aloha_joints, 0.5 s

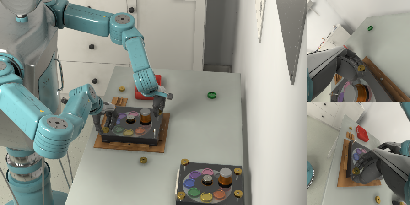R joints 92 47 -105 139 47 -52 44, 348 -73 60, 0 -1 -100, 50 87 -1, 26, tips 15 27 124, 23 68 125, 6 69 125. L joints 93 -3 -101 68 71 -111 151, 521 51 59, 0 0 -100, -15 -99 0, 16, tips 13 -31 124, 23 -63 125, 6 -62 124. Torso joints 268. Base. Camera 690 -1465 1150, -10 82 -57, 99 12 -1
[1.632, -0.046, -1.758, 1.182, 1.247, -1.935, 2.636, 0.17, 0.013, -0.031, 0.124, 0.023, -0.063, 0.125, 0.006, -0.062, 0.124, 1.605, 0.827, -1.832, 2.418, 0.814, -0.899, 0.762, 0.27, 0.015, 0.027, 0.124, 0.023, 0.068, 0.125, 0.006, 0.069, 0.125, 0.268, 0.000, 0.000, 0.000]

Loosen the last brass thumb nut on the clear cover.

[1.655, -0.019, -1.781, 1.253, 1.235, -1.902, 2.580, 0.22, 0.013, -0.028, 0.124, 0.023, -0.066, 0.125, 0.006, -0.065, 0.125, 1.638, 0.835, -1.862, 2.382, 0.908, -0.804, 0.600, 0.18, 0.016, 0.033, 0.123, 0.023, 0.062, 0.125, 0.006, 0.065, 0.125, 0.268, 0.000, 0.000, 0.000]
